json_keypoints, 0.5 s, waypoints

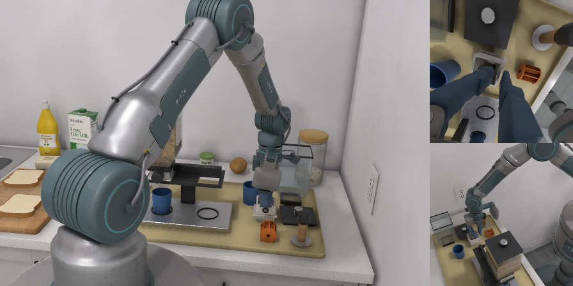R 400 -476 78, 0 0 -100, -91 41 0, 17. Camera -601 24 670, 89 -30 -35, -31 -95 3
{"arm": {"points": [400.7, -476.3, 197.8, 416.9, -483.9, 77.8, 383.6, -468.8, 77.9]}}

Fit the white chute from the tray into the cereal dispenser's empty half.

{"arm": {"points": [401.8, -477.2, 170.6, 410.4, -481.2, 50.5, 392.2, -472.9, 50.6]}}
